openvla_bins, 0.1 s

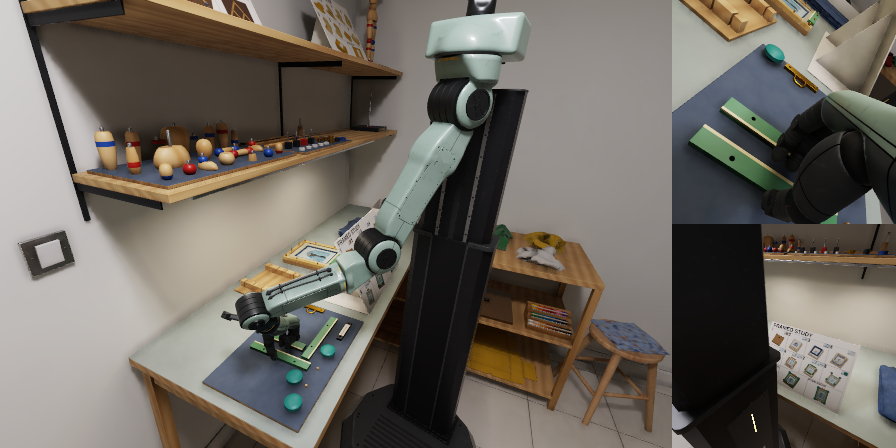R -170 375 931, -3 93 37, 42 -33 85, 32, tips 20 31 149, 31 82 150, 8 82 150, -13 49 80. Base. Camera 741, 3 -93 -38

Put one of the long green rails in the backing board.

128 131 129 128 128 128 72 128 128 128 128 128 128 128 128 128 128 128 128 128 128 128
